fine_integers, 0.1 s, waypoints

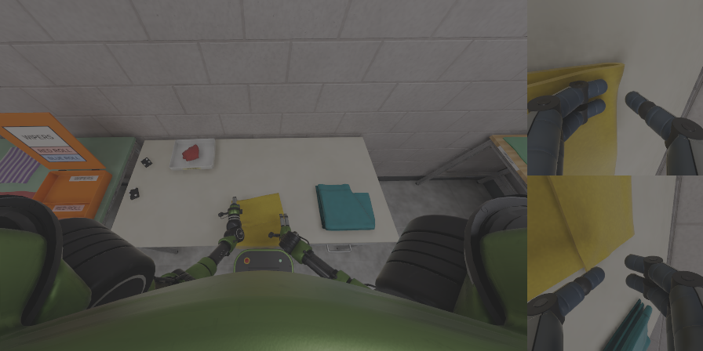R 329 -103 879, 82 4 -57, 57 3 82, 21, tips 0 -20 145, 12 18 146, -12 18 147. L 435 161 832, 67 7 -74, 74 8 67, 19, tips 0 19 145, 12 -16 146, -12 -17 146. Base. Head 0 62. Camera 95 0 1824, 47 0 -88, 0 -100 0
32914,-10312,87930,16078,16915,8785,2081,0,-1964,14523,1152,1833,14646,-1152,1820,14665,43459,16124,83154,17092,18958,7351,1893,0,1931,14546,1152,-1642,14624,-1151,-1702,14577,0,0,0,-9,10826

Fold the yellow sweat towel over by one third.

32875,-10345,87887,16080,16918,8780,2105,0,-2037,14565,1151,1832,14626,-1151,1839,14652,43508,16114,83271,17097,18964,7348,2108,0,1984,14513,1151,-1946,14702,-1152,-1847,14618,62,0,0,-142,10820
